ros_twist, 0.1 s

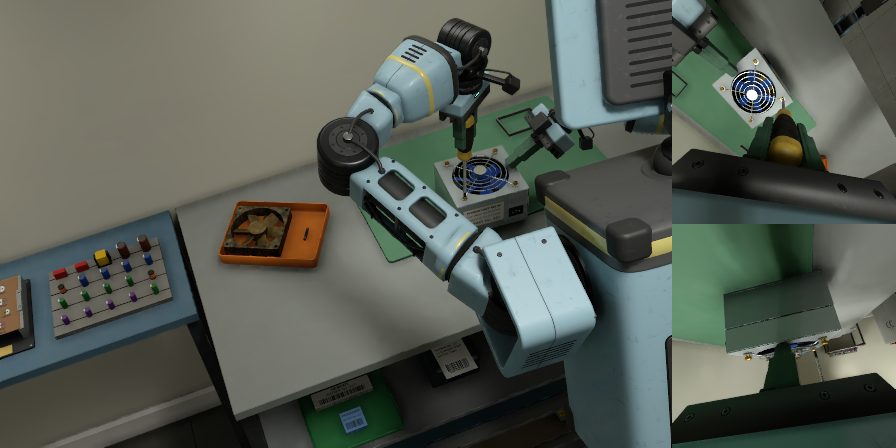R 554 22 113, 2 81 -59, -100 2 0, 0. L 497 150 268, 0 0 -100, -65 76 0, 31. Base. Camera -572 575 1235, 69 -10 -71, -26 -96 -13

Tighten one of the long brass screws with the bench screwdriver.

right_twist: {linear: {x: 0.000, y: 0.000, z: 0.000}, angular: {x: 0.00, y: 0.00, z: 0.00}}
right_gripper: {position: 0.000}
left_twist: {linear: {x: 0.008, y: -0.005, z: -0.001}, angular: {x: 0.00, y: 0.01, z: 2.05}}
left_gripper: {position: 0.000}
cmd_vel: {linear: {x: 0.000, y: 0.000}, angular: {z: 0.00}}
